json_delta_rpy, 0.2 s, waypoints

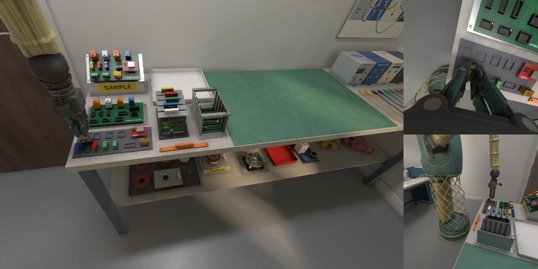R 624 -85 85, 0 -1 -100, 13 -99 1, 11. Base. Camera 112 -412 580, 69 -13 -71, -9 -99 9

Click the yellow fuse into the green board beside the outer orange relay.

{"arm": {"position": {"x": 48.9, "y": 7.7, "z": 6.8}, "rotation": {"roll": 0.4, "pitch": 0.0, "yaw": -0.1}, "grip": 0.00}, "base": {"forward": -0.2, "left": 0.0, "turn_left": 0.0}}
